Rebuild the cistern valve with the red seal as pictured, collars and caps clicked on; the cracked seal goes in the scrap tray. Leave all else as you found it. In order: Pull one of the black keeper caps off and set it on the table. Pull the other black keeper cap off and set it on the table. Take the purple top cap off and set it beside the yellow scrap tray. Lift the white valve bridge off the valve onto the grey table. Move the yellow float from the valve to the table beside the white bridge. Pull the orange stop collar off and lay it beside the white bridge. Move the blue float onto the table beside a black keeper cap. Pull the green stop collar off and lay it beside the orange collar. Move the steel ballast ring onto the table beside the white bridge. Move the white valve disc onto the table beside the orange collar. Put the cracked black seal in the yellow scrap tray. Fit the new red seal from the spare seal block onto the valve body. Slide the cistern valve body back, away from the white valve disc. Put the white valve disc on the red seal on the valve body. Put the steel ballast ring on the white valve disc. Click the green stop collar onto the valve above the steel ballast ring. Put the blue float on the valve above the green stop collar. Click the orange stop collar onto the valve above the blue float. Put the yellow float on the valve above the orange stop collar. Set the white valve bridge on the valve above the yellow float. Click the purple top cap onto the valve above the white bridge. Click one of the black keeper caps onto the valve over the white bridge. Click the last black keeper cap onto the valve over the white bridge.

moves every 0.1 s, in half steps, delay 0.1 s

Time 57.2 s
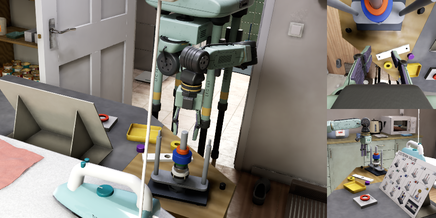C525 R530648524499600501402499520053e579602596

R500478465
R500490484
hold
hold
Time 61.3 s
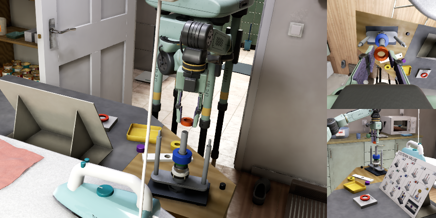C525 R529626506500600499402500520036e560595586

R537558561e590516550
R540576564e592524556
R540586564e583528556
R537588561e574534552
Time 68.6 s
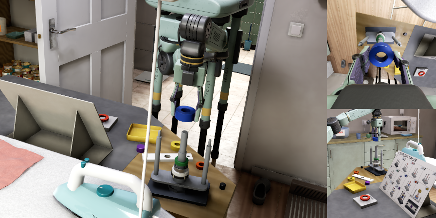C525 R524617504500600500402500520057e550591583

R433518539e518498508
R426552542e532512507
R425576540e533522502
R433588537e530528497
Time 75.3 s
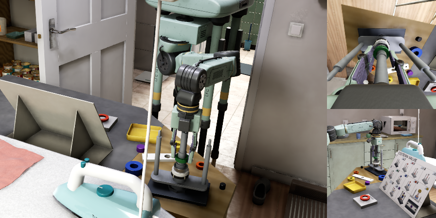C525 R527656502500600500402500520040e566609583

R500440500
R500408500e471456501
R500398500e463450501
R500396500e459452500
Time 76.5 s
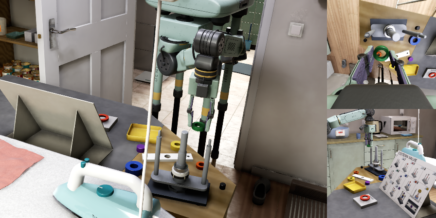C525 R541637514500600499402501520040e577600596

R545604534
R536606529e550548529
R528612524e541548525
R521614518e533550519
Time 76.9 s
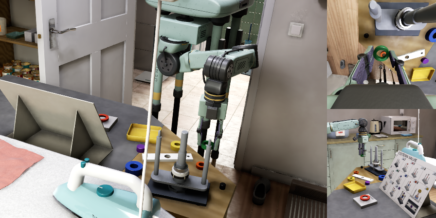C525 R550659520500600500402500520040e588610603

R515612511e525552510
R510598506e515544503
R505578503
R500550502
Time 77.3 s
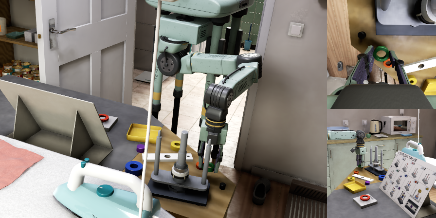C525 R553681523500600500402500520040e592619604

R500526500
hold
hold
R500500500500500500513
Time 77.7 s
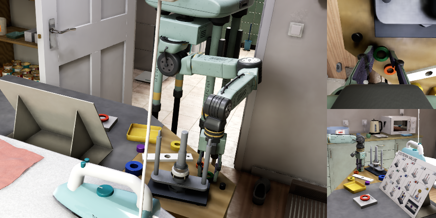C525 R553686523500600500402500520040e592621604

hold
hold
hold
hold
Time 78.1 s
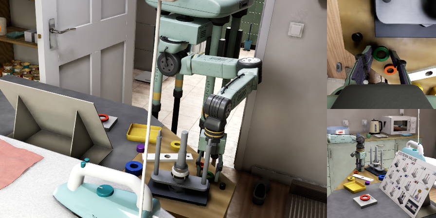C525 R553686523500600500402500520054e592621604

hold
R500496500
R496472499490500502500
R489444498480500503500
R470422497468500505500e520468540
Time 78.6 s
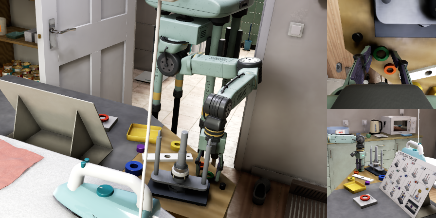C525 R552682523499600496402500520053e594619607

R451418493463500509506e518468539
R432424490461500509500
R423434489461500509500
R424446485465500508500
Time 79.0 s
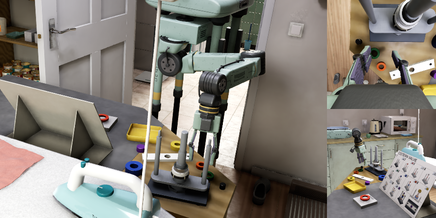C525 R541666521494595470402501520060e597614613

R441458483471500507500
R461474485482500504500e495490497
R486488491492500502500
R499496496
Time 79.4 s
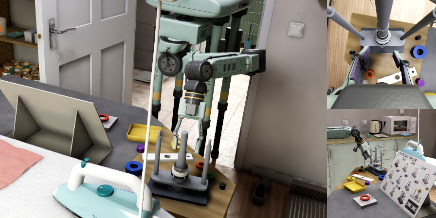C525 R531658518491589454402501520059e596612613

hold
hold
hold
R493504471
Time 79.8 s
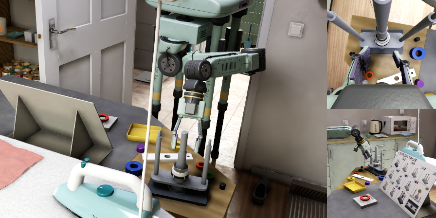C525 R531658518491588454402500520059e596612613

R488510441
R483522428500502500500
R487528435e470516452
R492522459e480510470
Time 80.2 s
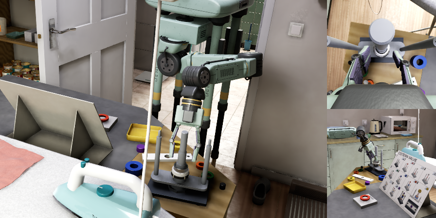C525 R528662505491589454402500521059e591615603

R496514482e493506489
Re500502500
R500502500
hold
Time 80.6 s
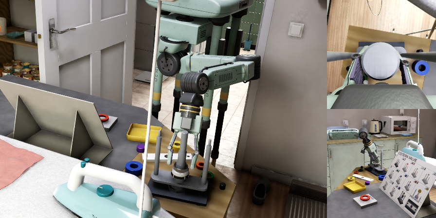C525 R527664503491588454402500521059e590616602

R500500500500500500478
hold
hold
hold
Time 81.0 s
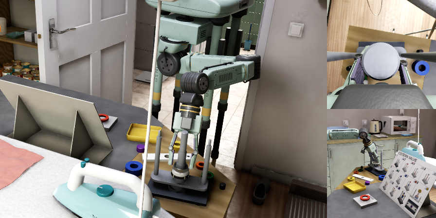C525 R527664503491588454402500521044e590616602

hold
hold
hold
R500500500500500500490
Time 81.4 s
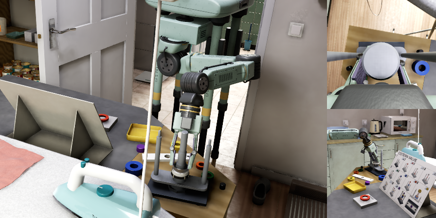C525 R527664503491588454402500521044e590616602

hold
hold
hold
hold
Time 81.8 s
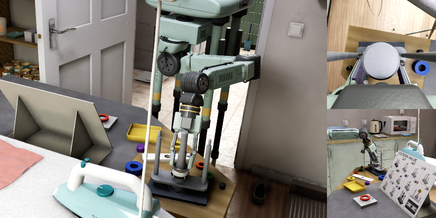C525 R527664503491588454402500521043e590616602

R500474500
R500446500
R500416500e491460504
R500402500e484452500
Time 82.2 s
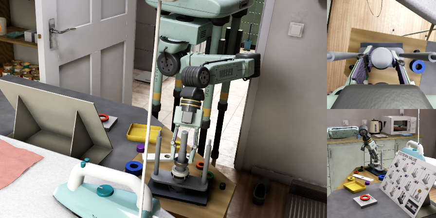C525 R528654503490588454402500521043e589612602

R500394500e482450500
R500396500e479454499
R500396498e477468491
R498400500e478484485
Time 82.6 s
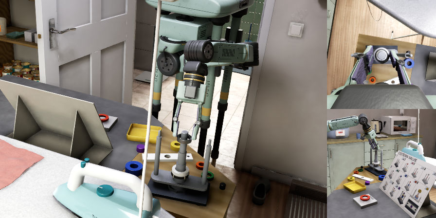C525 R528633503491588454402500521043e585603602

R494422510e485488489
R489450521e494498493
R482490535500500500500e508518500
R474526545
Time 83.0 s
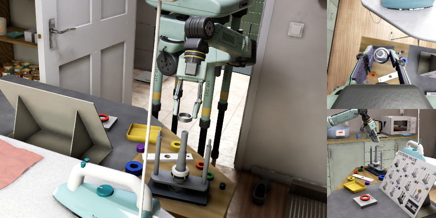C525 R525621507490588454402500521043e583603600

R472558554
R468578557
R470592554e531536519
R471596550e524534515
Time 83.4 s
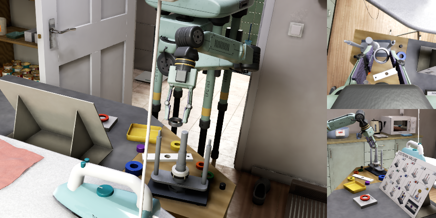C525 R519636518491588454402500521043e589610604

R474600547e522538513
R477602542e521544511
R480604536e516544506
R483604533e514544505
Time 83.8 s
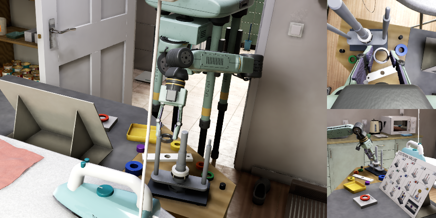C525 R514657527490588454402500521043e593618606

R486608528e511546504
R489606521
R493590512
R496572507
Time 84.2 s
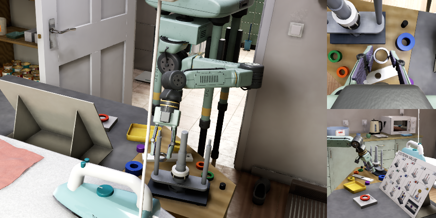C525 R512678531490588454402500521043e595629606

R499544504
R500524502
hold
R500502500
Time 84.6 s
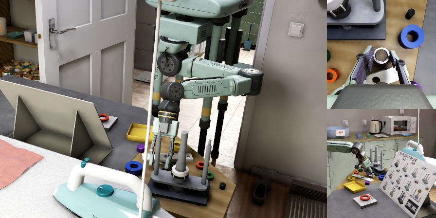C525 R512684532490588454402500521043e595632606

hold
hold
R500502500500500500511
hold
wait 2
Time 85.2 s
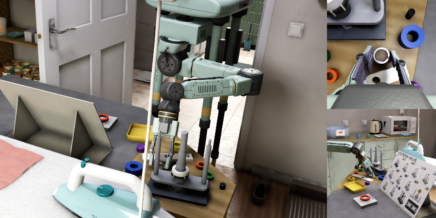C525 R512684532490588454402500521051e595632606

hold
hold
R503488497e500486502
R507466496
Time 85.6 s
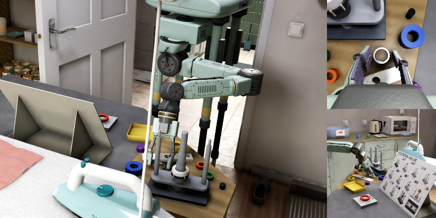C525 R512684532490588454402500521055e595632606

R521444487498500500500
R543434475496500501500
R563432462496500501513e518474533
R570438457496500501500
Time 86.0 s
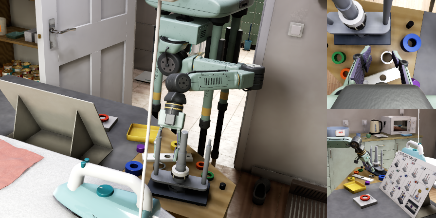C525 R520671527490587452402500521055e598627611

R565448454496500501500
R550458459
R534470469
R512484483
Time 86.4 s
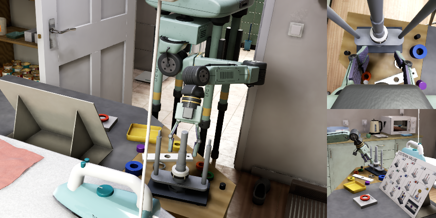C525 R531662519489587451402500521068e599625613

R501494494
hold
hold
R500500500
hold
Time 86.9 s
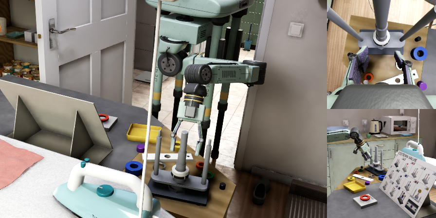C525 R531661518490587451402500521068e599625613

R498502482e493496489
R491506455498500500500e480494470
R487514435
R483524430
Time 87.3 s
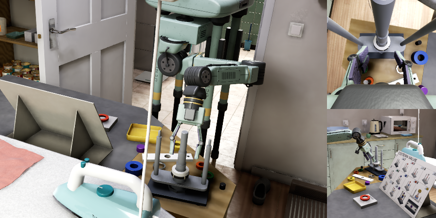C525 R529663511489586451402500521068e595624607

R487524444
R495518472
R501510494
hold
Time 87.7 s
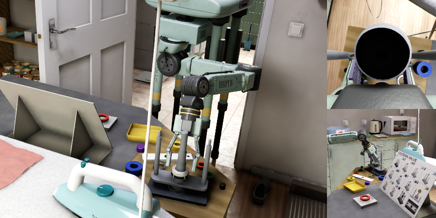C525 R528666503489586450402500521068e592627602

hold
hold
R500500500500500500478
hold
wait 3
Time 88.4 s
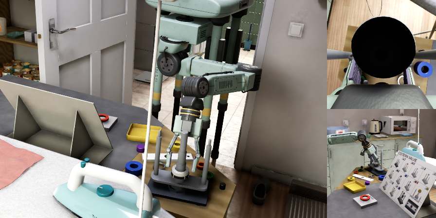C525 R528667503489586450402500521066e592627602

hold
hold
hold
hold
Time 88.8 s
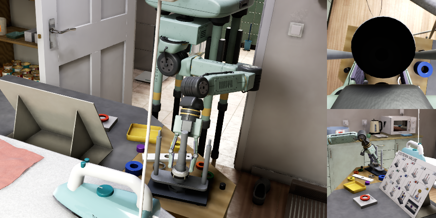C525 R528667503489586450402500521052e592627602

hold
R500500500500500500492
hold
hold
